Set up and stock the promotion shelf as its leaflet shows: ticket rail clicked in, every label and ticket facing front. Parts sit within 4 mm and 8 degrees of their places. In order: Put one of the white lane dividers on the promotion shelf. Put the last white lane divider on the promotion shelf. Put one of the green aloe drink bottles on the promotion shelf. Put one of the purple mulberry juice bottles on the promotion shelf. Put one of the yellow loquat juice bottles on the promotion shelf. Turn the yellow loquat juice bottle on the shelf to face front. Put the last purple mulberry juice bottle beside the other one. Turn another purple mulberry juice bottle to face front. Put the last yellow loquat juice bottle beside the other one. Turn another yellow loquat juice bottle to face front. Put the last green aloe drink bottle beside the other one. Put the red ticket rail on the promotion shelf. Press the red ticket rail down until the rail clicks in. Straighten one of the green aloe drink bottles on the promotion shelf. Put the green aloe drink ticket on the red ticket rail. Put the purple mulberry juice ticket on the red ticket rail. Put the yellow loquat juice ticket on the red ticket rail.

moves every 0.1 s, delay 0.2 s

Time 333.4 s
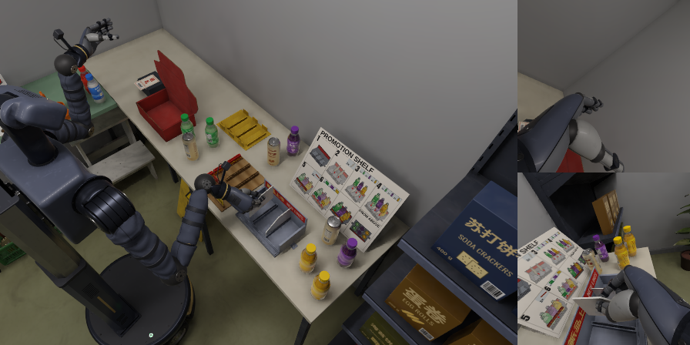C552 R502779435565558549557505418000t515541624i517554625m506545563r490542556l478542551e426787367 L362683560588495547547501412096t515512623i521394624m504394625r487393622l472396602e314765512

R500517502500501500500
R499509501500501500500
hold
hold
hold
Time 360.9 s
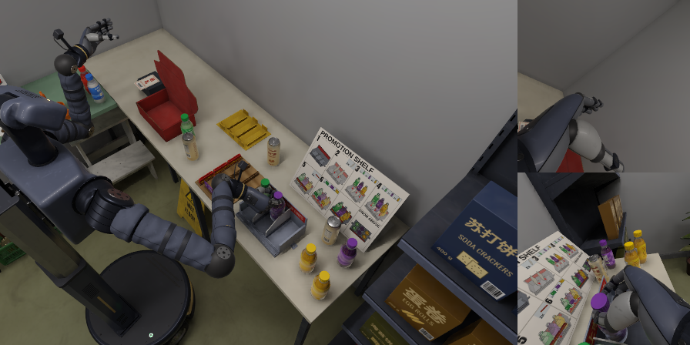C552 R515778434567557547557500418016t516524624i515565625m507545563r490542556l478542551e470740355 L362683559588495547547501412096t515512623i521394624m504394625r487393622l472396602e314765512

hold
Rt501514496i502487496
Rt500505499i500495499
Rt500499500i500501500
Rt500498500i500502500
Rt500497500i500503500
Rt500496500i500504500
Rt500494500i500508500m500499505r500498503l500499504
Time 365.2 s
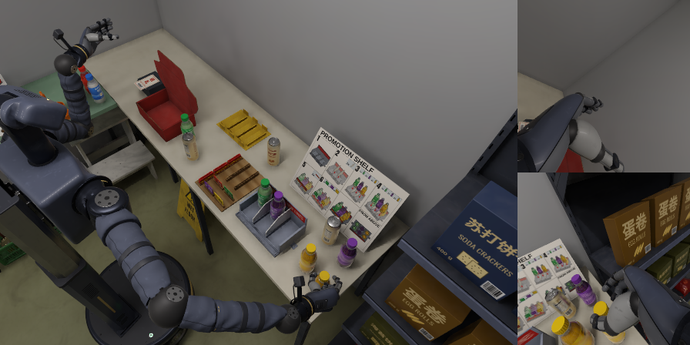C552 R550770353513557581599500485028t516517624i515577625m506544574r490540566l479539560e448710315 L362683559588495547547501412096t515512623i521394624m504394625r487393622l472396602e314765512

hold
hold
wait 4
R501499500
hold
hold
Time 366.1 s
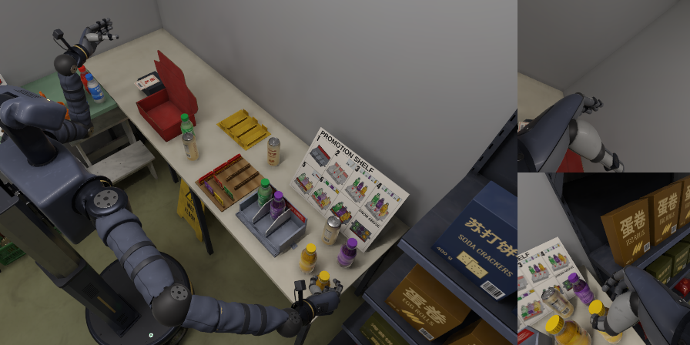C552 R550772352513557581599500484028t516517624i515577625m506544574r490540566l479539560e449711316 L361683559588495547547501412096t515512623i521394624m504394625r487393622l472396602e314765512

R506493514499499497500
R511487525499498495500
R508490520499498496500
hold
hold
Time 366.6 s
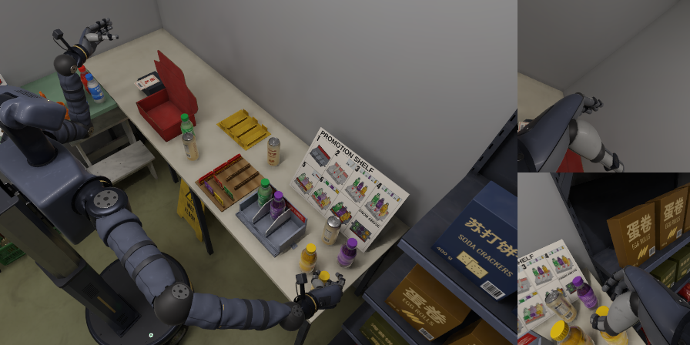C552 R553769358514558581599496486028t516517624i515577625m506544574r490540566l479539560e450711317 L361683559588495547547501412096t515512623i521394624m504394625r487393622l472396602e314765512

hold
R500500499
hold
R501499501
R501498502
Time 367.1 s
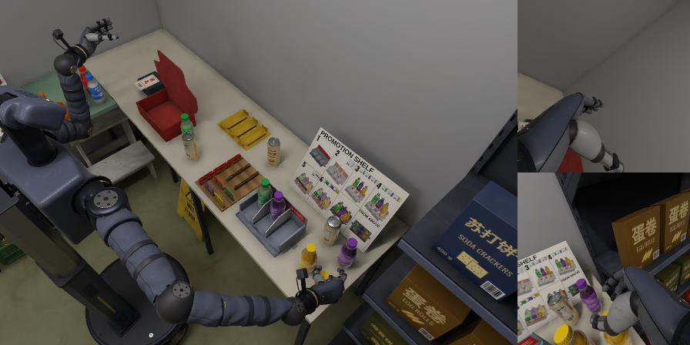C552 R554768359514558580599495486028t516517624i515577625m506544574r490540566l479539560e451711317 L361683559588495547547501412096t515512623i521394624m504394625r487393622l472396602e314765512

R503497504499500499500
R504497506
R506496509498500498500
R507494512498501498500
R508493514497501497500
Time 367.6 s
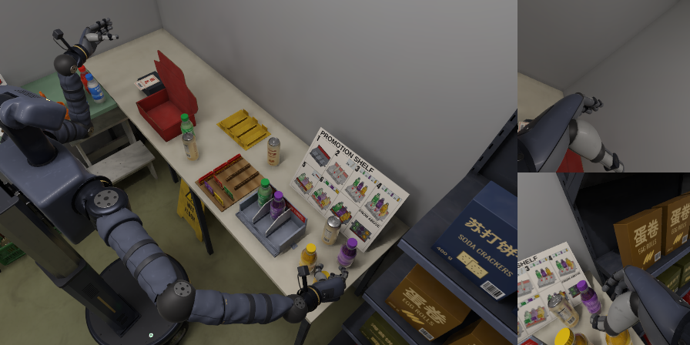C552 R555767361515558580599494487028t516517624i515577625m506544574r490540566l479539560e451711318 L361683559588495547547501412096t515512623i521394624m504394625r487393622l472396602e314765512

R509493515497501497500e507495506 Le500500500
R509493518497501497500e508495508
R509494522497501497500e508498508
R510493524497501496500e509499510
R510494525497501496500e509499511
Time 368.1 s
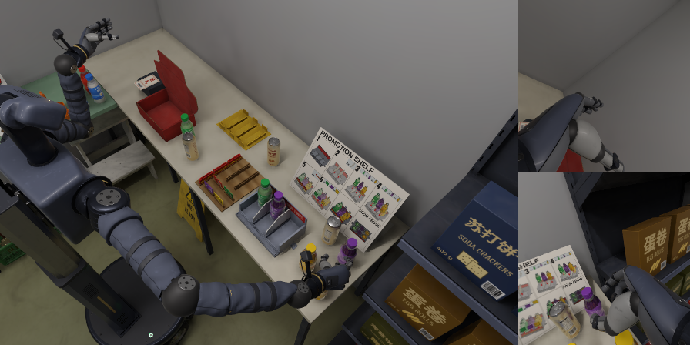C552 R560764369519562576598488486028t516517624i515577625m506544574r490540566l479539560e454709321 L361683559588495547547501412096t515512623i521394624m504394625r487393622l472396602e314765512

R508496528497501496500e509501511
R507498530497502496500e508503510
R507499531498502496500e508504511
R506500531498502497500e509505511
R504503530498503498500
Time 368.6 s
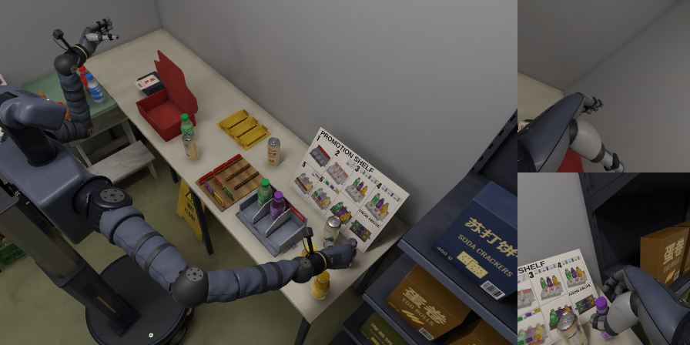C552 R565762383525565572597480484028t516517624i515577625m506544574r490540566l479539560e459709326 L361683559588495547547501412096t515512623i521394624m504394625r487393622l472396602e314765512

R502505529499504497500
R500507527499505498500
R499508525499505499500e506510509
R498509521500506499500e505511508
R496511516500507499500e501519504 Le501500502
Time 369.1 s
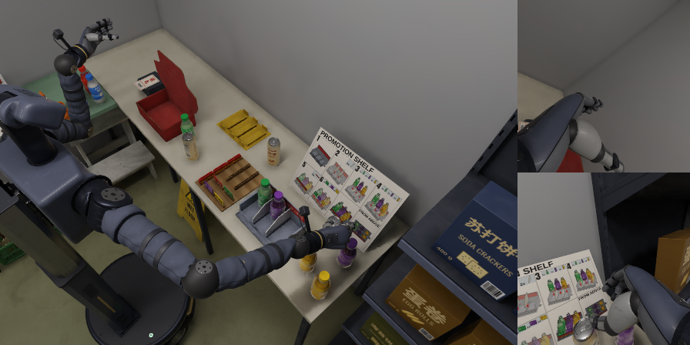C552 R567764399533565569594475479028t516517624i515577625m506544574r490540566l479539560e464713332 L361683559588495547547501412096t515512623i521394624m504394625r487393622l472396602e314765512

R495512511500508500500e500522503
R493517507500510501500e497527501
R492518504501512502500e495533500
R492516501503513502500e492535498
R492509499504512502500e491531497
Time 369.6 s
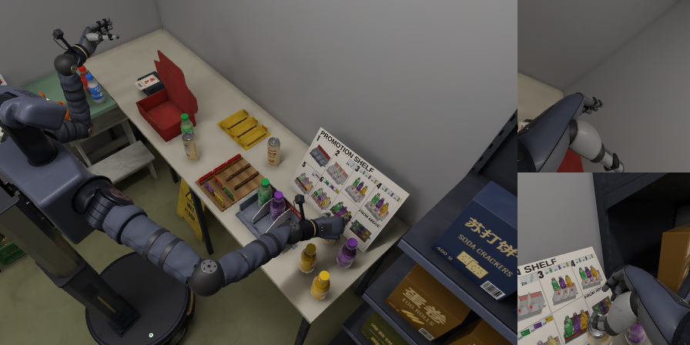C552 R565768408540565565592474470028t516517624i515577625m506544574r490540566l479539560e465719335 L361683559588495547547501412096t515512623i521394624m504394625r487393622l472396602e314765512

R492501501504508502500e491526498
R493495502505506502500e490526499
R493493499506505502500e488528498
R493492495507505502500e486528498
R494490490507505502500e485527498
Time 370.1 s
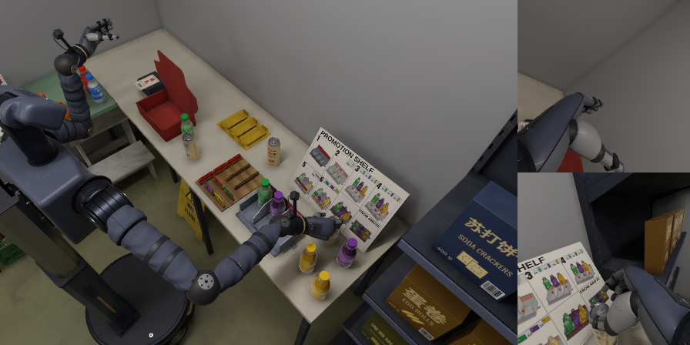C552 R561771408548562561586480452028t516517624i515577625m506544574r490540566l479539560e461735334 L361683559588495547547501412096t515512623i521394624m504394625r487393622l472396602e314765512

R495489484506505502500e484526498
R494491478505505503500e482525497
R494492474505505502500e482523497 L499500500
R494493470504506502500e481521497
R494494467503506502500e481519497
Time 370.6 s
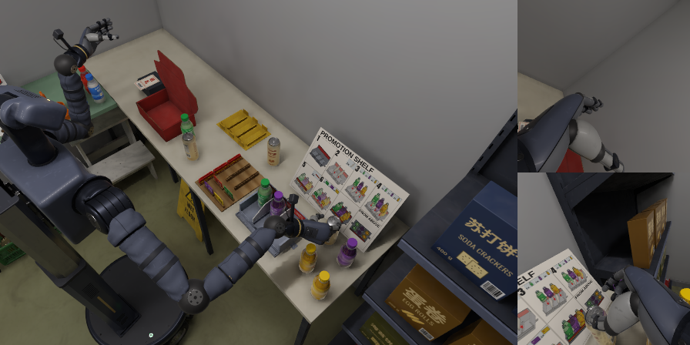C552 R558766401551558564581491443028t516517624i515577625m506544574r490540566l479539560e452750333 L362683559588495547547501412096t515512623i521394624m504394625r487393622l472396602e314765512

R493495463503506502500e480517496
R492496462502506502500e480515496
R491496463501505501500e481513496
R490497465501505501500e482512496 L500500500
R490498466501505501500e484510497
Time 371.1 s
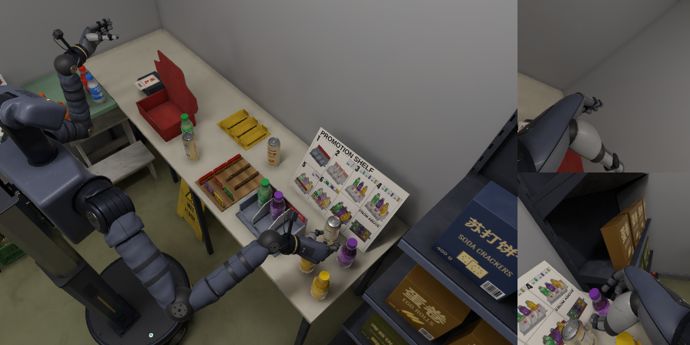C552 R555763382556556561575497434028t516517624i515577625m506544574r490540566l479539560e441760330 L361683559588495547547501412096t515512623i521394624m504394625r487393622l472396602e314765512

R490499468500505501500e485508497
R491499471500504501500e487507497
R492499475500503501500e489506498
R492499479500503501500e490504499
R493499483500503501500e492503499
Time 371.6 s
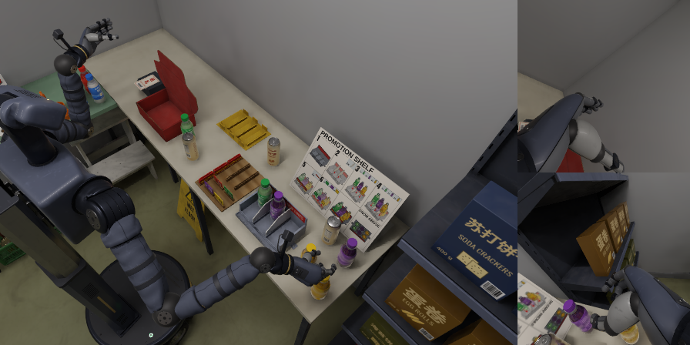C552 R549762364560556557569499427028t516517624i515577625m506544574r490540566l479539560e432765328 L361683559588495547547501412096t515512623i521394624m504394625r487393622l472396602e314765512

R495500487 L500500500
R497500492500501500500
hold
hold
hold
